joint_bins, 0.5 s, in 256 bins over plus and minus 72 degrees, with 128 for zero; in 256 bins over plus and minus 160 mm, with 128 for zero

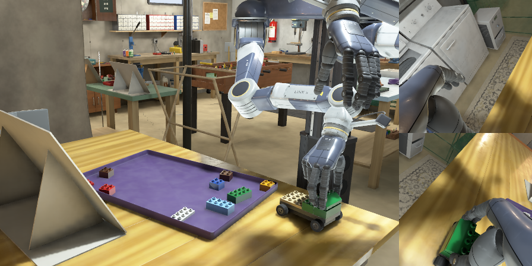R joints -53 58 -59 57 9 -87 91, 293 333 1041, -1 12 -99, 98 17 1, 58, tips 17 16 124, 23 90 128, 6 88 125, -10 40 63, -21 39 56. L joints 81 97 -64 116 69 -108 96, 406 402 1299, 15 -7 -99, -39 -92 1, 96, tips 15 12 123, 21 -106 124, 4 -106 125, -13 -107 122, -28 -104 102. Torso joints 751. Base. Camera 1008 854 1426, -54 -80 -27, -83 56 1

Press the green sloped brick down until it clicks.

127 126 128 123 127 133 129 114 128 130 127 128 128 128 127 129 129 128 128 125 128 129 125 128 128 127 127 128 129 127 255 128 128 128 128 128 128 128 128 128 128 128 128 128 128 128 128 128 128 128
